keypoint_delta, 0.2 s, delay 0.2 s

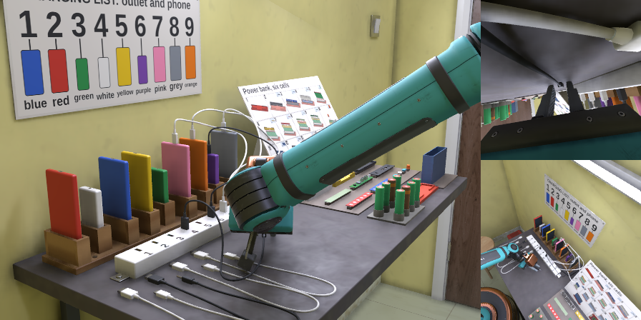R 45 369 944, 9 55 83, -99 0 11, 23. Base. Camera 384, 0 23 97, 100 1 0

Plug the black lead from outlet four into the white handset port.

R500500499478500503523500498 B500500500
